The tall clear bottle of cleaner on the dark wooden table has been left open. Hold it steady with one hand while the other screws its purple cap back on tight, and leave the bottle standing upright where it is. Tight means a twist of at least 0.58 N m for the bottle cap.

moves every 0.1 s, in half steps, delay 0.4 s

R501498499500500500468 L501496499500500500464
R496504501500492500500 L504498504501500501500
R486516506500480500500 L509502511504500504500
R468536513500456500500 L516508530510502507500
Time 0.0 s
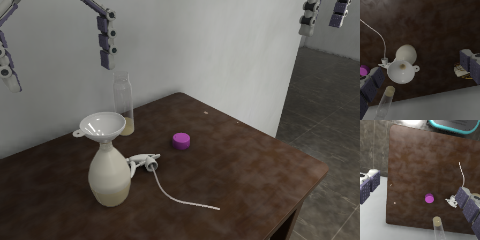C532 R571535393500600500424500435116e623455300 L461541338500600500424500435116e535458264

R448560524500432500500 L523516548516504513500
R429580531500408500500 L530522564521504518500
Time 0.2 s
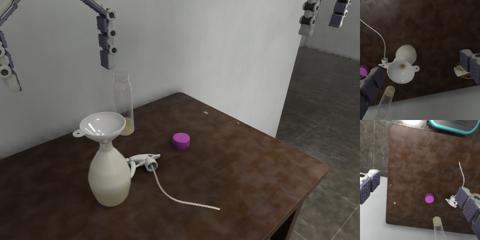C532 R571535393500600500425500434114e623455301 L461540338500600500424500435113e535458264

R418596540500392500500 L533526575524504521500
R411604541501384501500 L534528579528504523500
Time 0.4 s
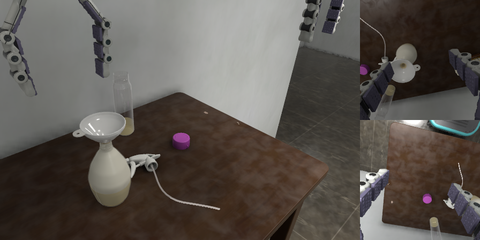C532 R569538394500600500432500427083e621454303 L462541340498600502424500435080e536458264

R408606541500380503500 L534530582530506521500
R408606541500378503500 L531534582531506523500
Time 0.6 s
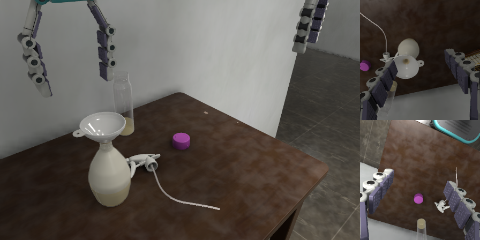C532 R563544397501600500452500412084e618455309 L464543346493599508423500436080e538457263

R407606540500378500500 L530536581531506523500
R407608543500378500500 L527538581533506524500
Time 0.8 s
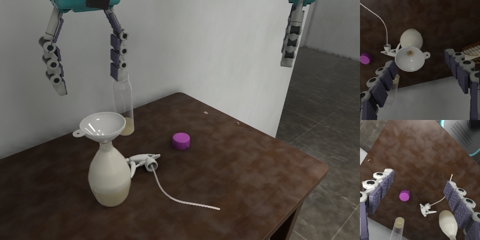C532 R556554401501600500485500401084e612456318 L467546353487598515423499437080e540457263

R407608543501378501500 L526540582533506524500
R407608543500378503500 L521542581533506524500
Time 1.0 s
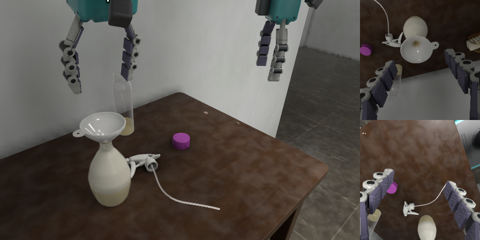C532 R547563404500600500521500402084e605459326 L469549360481595524421500438080e541457263

R408608541500376503500 L519544581533506524500
R408606541501378501500 L516548578535506524500
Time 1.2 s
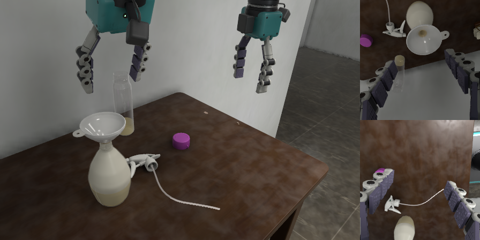C532 R539573408501600500555499416084e597463335 L472553367475591533421500439080e542457264

R408604541501382501500 L513550578535506524500
R414594538501392501500 L510550575534506523500
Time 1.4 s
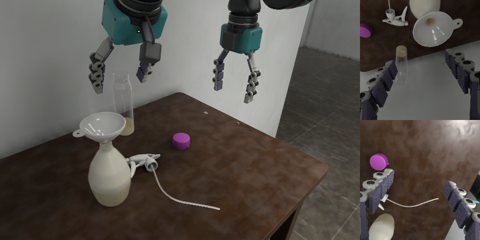C532 R531583412500600500581499441084e589469342 L473557375469585542419499441080e541457266

R420584536501406501500 L507550572533506521500
R434564530501426501500 L506544562530506518500
